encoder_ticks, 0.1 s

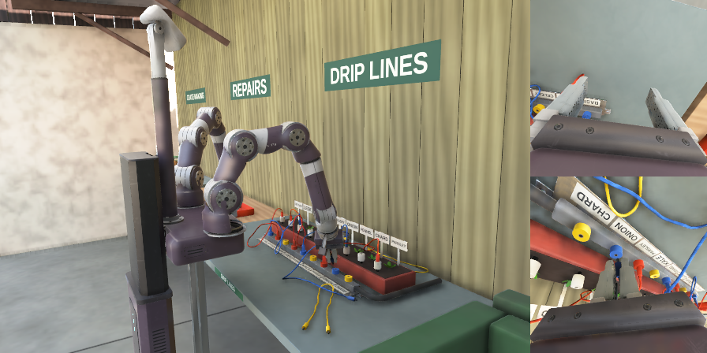R joints 11 23 48 93 -83 -22 23, 464 -182 100, 36 31 -88, -77 63 -9, 11. L joints 43 23 28 103 0 27 -43, 323 433 156, 0 0 -100, 0 100 0, 94. Torso joints 781. Base. Camera -346 -1278 636, 44 88 -17, 89 -46 -4
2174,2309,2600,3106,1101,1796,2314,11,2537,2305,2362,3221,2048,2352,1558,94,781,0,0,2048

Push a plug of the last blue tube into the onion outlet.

2196,2357,2640,3036,1173,1721,2294,0,2538,2305,2362,3221,2048,2352,1558,94,781,0,0,2048
